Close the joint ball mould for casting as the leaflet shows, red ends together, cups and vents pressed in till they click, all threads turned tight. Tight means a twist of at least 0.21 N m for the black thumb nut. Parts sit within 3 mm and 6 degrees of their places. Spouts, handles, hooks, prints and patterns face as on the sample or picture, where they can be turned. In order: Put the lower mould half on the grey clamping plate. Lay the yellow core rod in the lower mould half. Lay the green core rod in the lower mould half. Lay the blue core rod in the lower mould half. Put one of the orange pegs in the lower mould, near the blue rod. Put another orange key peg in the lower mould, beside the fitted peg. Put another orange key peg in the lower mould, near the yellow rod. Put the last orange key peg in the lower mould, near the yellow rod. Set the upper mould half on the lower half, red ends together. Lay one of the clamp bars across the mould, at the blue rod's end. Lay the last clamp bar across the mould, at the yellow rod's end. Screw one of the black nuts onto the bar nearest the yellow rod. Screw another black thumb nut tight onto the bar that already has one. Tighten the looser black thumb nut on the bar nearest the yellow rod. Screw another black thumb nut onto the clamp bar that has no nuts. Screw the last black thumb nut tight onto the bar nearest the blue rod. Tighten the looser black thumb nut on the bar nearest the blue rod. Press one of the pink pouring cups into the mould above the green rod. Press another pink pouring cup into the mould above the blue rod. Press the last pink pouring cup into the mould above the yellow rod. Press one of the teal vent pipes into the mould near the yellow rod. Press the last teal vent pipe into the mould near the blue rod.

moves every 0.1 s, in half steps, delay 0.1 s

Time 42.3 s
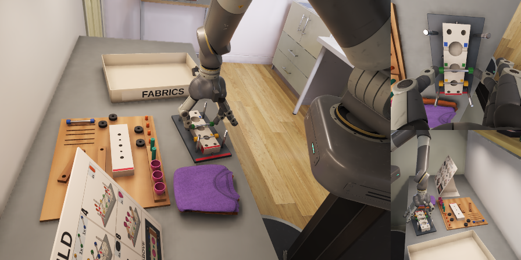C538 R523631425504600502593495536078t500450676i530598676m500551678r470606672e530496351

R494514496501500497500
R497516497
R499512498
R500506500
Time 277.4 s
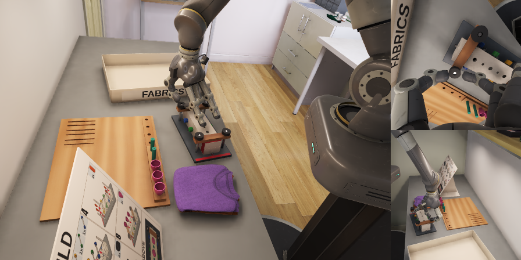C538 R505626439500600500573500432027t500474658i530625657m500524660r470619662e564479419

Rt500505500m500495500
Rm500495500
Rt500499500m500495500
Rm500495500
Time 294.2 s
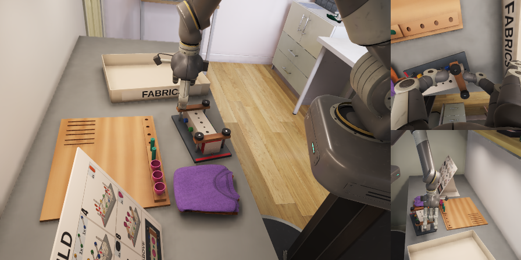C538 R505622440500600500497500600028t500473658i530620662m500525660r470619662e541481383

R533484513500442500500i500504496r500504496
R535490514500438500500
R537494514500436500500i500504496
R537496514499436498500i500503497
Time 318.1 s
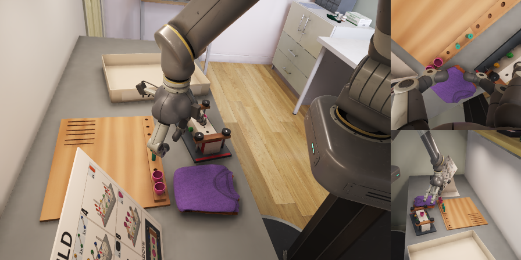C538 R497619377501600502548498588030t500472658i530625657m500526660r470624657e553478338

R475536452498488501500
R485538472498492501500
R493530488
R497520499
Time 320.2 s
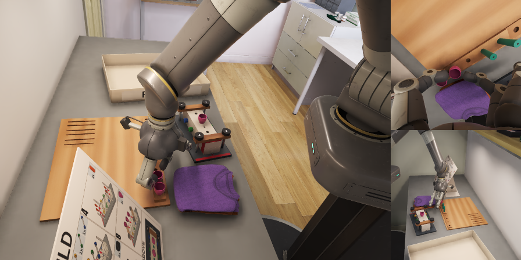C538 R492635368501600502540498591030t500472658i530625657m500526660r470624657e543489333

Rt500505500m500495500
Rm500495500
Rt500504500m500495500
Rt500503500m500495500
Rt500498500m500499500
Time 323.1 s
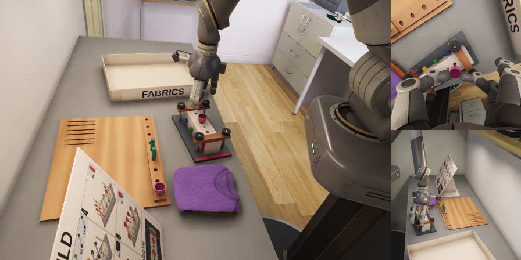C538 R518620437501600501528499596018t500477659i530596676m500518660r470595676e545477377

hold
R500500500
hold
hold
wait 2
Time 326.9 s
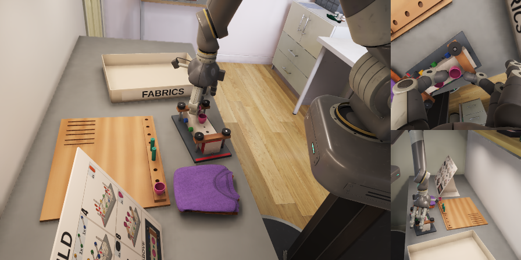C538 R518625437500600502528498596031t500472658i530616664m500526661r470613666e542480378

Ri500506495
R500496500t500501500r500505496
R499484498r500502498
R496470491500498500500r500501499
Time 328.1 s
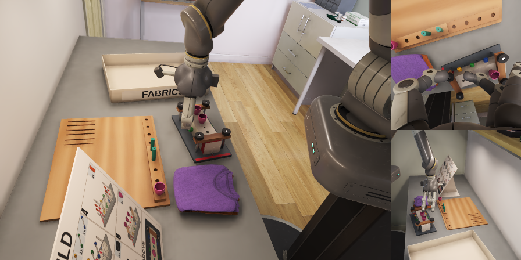C538 R508616403499600502506498600030t500472657i530625657m500526661r470624657e554471359

R468504399499482498500
R469508401498482501500
R471514402498480501500
R472518404500480500500
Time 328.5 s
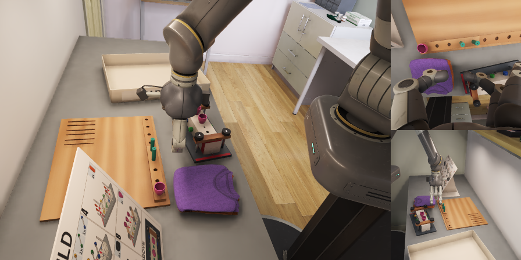C538 R501617381500600502491498600030t500472657i530625657m500526661r470624657e556472349

R473524407500482500500
R475528417498484501500
R482534441498488501500
R488538462498494501500e478526476
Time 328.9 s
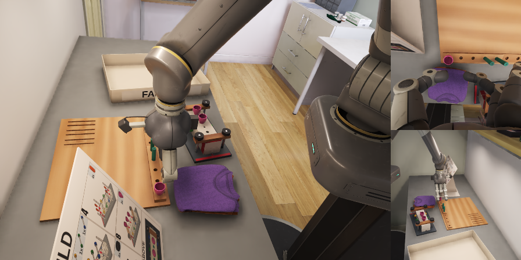C538 R495623361500600502478498597030t500472657i530625657m500526661r470624657e555476340

R495532481498498501500
R498520494
R501508502
R501502502
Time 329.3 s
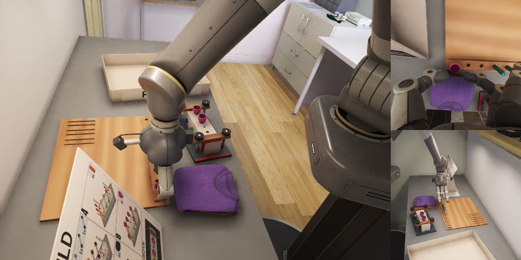C538 R494629358500600502476498597030t500472657i530625657m500526661r470624657e550481336

hold
hold
R501508502
R503518501
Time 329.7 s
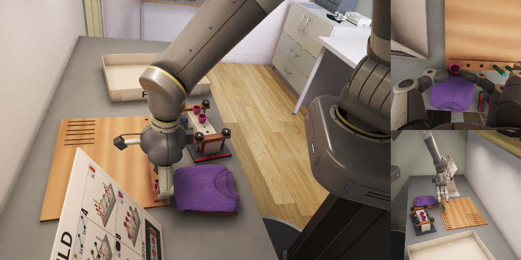C538 R494629358500600502476498597030t500472657i530625657m500526661r470624657e550481336

R500524500501500502500
R501524502
R501518502
R500510500
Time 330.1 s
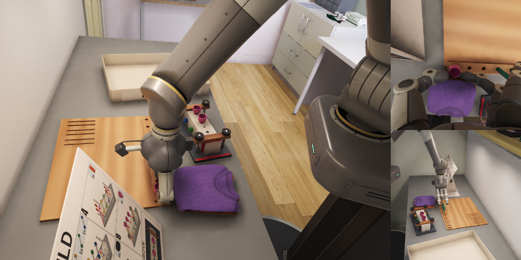C538 R495634358499600502476498597030t500472657i530625657m500526661r470624657e547483336

R500504500
hold
hold
Rt500505500m500494499
hold
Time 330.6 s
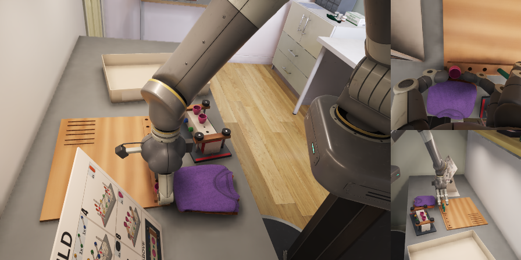C538 R494635358499600502476498597030t500472657i530625657m500526661r470624657e546484336

hold
Rt500503500m500495500
Rt500502500m500495500
Rt500503500m500495500
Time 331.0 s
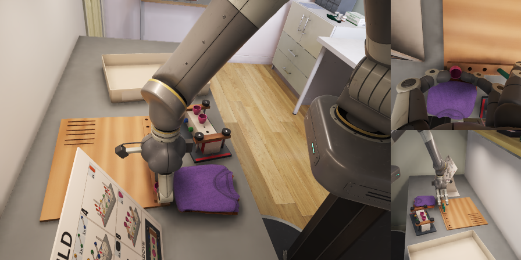C538 R494635358499600502476498597019t500477658i530625657m500520660r470624657e546484336

Rt500500499m500497498r500499500
Rt500504497i500497503m500492495r500494505
Rt500507495i500493506m500486492r500493506
Rt500509495i500491508r500492506
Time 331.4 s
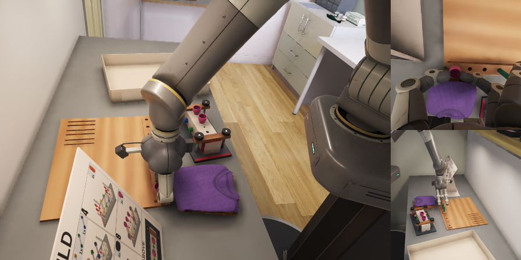C538 R495635358499600502476498597019t500476658i530623658m500518660r470621659e546484336

R500492500t500510495i500492507m500485492r500492506
R500476500i500492506r500492506
R505456509500492500500t500511495i500492506r500492505
R516438526500476500500r500492505
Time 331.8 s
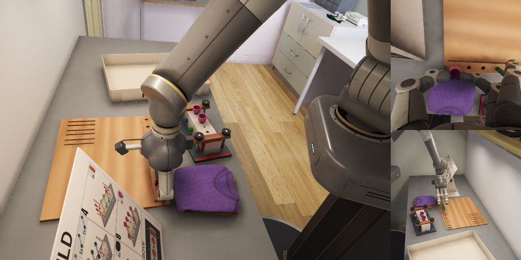C538 R495632358499600502475498597018t500477658i530613667m500518660r470612667e548483336

R526436546500460500500i500495503r500492505
R537448563499446498500i500498502r500492505
R542462572501436497500r500492505
R542472576501434497500i500497502r500492504
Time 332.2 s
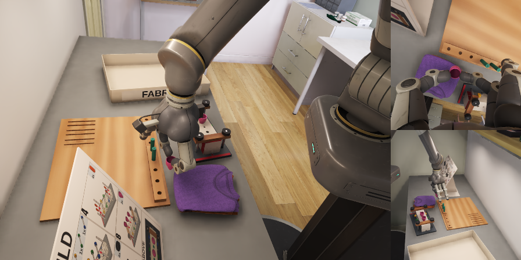C538 R501619369498600501444498583017t500477658i530607670m500518660r470603673e557472347

R543480574499436498500
R543486574500436500500
R543490574502434499500m500485493r500497501
R543494574501434497500
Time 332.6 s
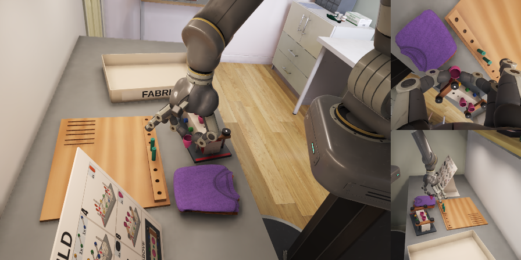C538 R511615386497600500411497545017t500477658i530605672m500518660r470596676e564465362

R543498574501436497500
R542500576502436499500
R540504572502438499500
R538508565502442499500
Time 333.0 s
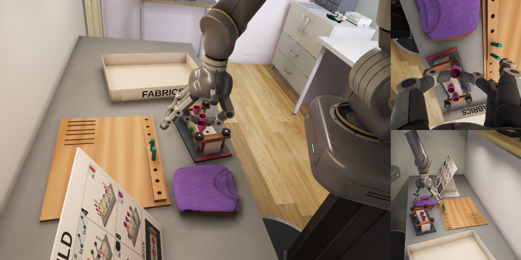C538 R520614402498600500400498496017t500478658i530604672m500518661r470594676e569463374

R531518553501452497500
R520528535499468498500
R510530520500482500500
R505522507
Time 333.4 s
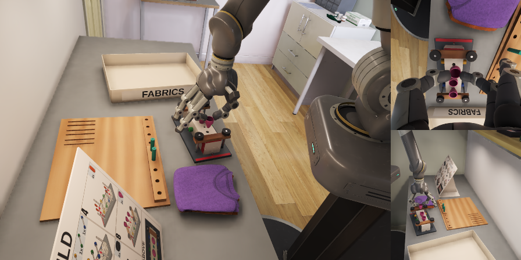C538 R526619413499600499406498465017t500478658i530604673m500518661r470594676e568464383

R502512499
hold
R500502500
hold
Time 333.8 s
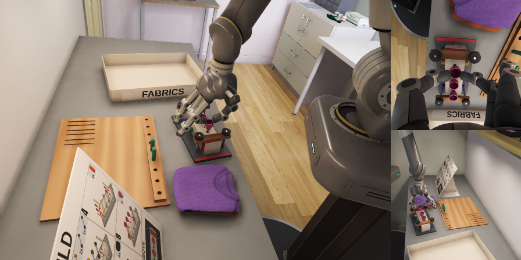C538 R526622413499600500407498464018t500478658i530604673m500518661r470594676e565466385

hold
hold
hold
hold
R501502502499500503500
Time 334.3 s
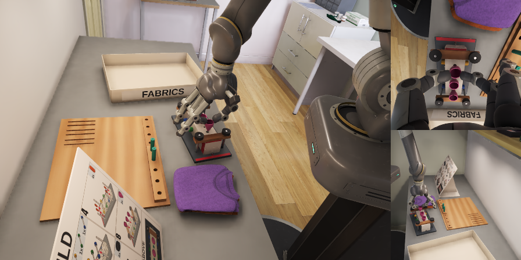C538 R526622413498600500407498464018t500477658i530604673m500519661r470594676e565466385

R501504502498500505500m500483490
R501508504496500506500
R501514502
R500514500e488508507
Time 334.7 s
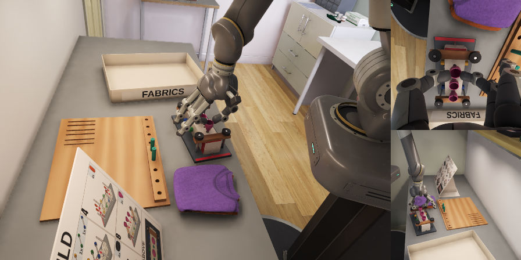C538 R526623413496600498407495464018t500477658i530604673m500519661r470594676e566466387

R499510498e490506502
R500506500e494504502
Re498502501
hold
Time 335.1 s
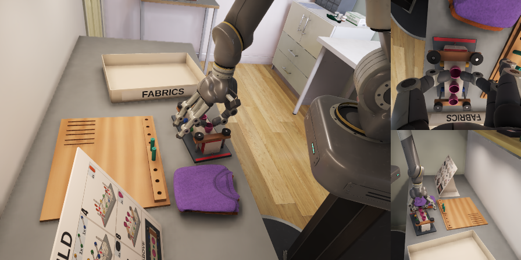C538 R527625413495600497407495464018t500477659i530604673m500519661r470594676e564467388

hold
R500506500t500511494m500482490
R500514500m500481489
R500520500
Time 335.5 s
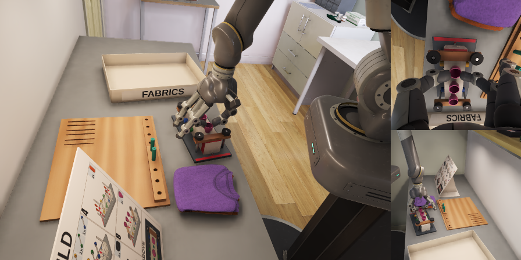C538 R526625413495600497407495464018t500477658i530604673m500519661r470594676e563467389

R500526500m500481490
R500524500
hold
hold
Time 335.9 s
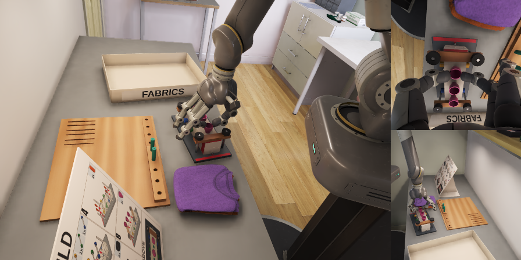C538 R527626413495600498407494464020t500477656i530604673m500520659r470594676e562468389

R500512500
R500504500
R500498500
R500496500
hold
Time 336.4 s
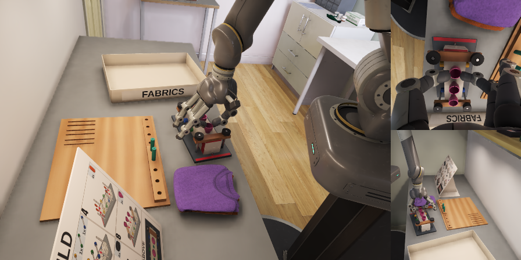C538 R526626413495600498407495464019t500477658i530604673m500519660r470594676e563468389

R500498500
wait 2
Rt500506497m500490495
R500498500t500500499m500499500
Rt500498500m500502500
Rt500497500m500503500
Rt500495500m500505500
Ri500509494m500507500r500514493
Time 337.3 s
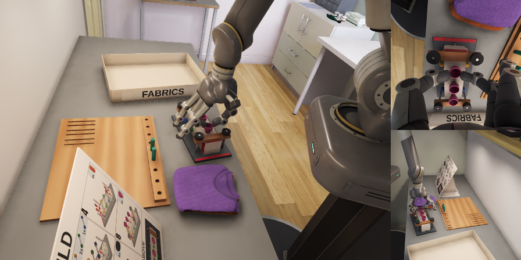C538 R526625413495600497407495464021t500476658i530604673m500520661r470594676e563467389

Ri500511493m500505499r500517491
Rt500499500i500510493r500517491
Ri500508494r500516489
Rr500514489
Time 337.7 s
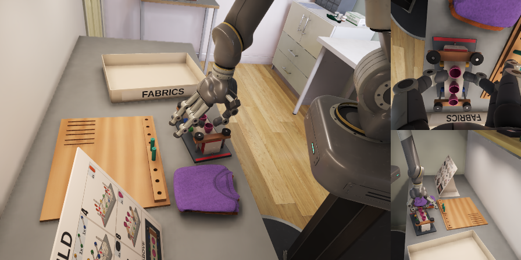C538 R526625413495600497407495464030t500472658i530613666m500526660r470609669e563467389

Ri500505496r500511491
R500498500i500505496
R500490500i500505496
R497480499r500502499
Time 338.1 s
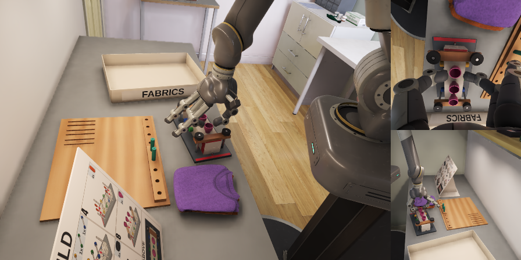C538 R526625413495600497407495464031t500472658i530618663m500526660r470623658e564467389

R479476491500508500500i500505496
R450478481499518498500i500504496
R424484469501526497500
R412490465503530497500r500501499
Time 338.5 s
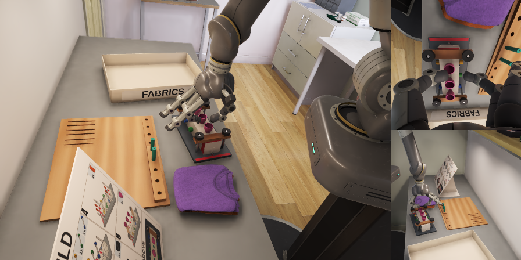C538 R521621411495600498405495470031t500472658i530623659m500526660r470624658e564466384

R410496461500532496500
R410500461500532496500
R412504465501530497500e447532456
R421508468500528500500e451532461
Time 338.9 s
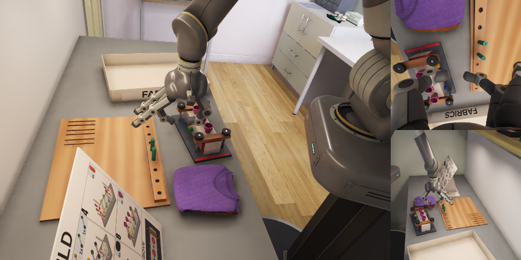C538 R501619403499600500400499494031t500472658i530624657m500526660r470623658e554471374

R434512474500524500500e459530471
R450514481500518500500
R468516489500510500500
R487516494
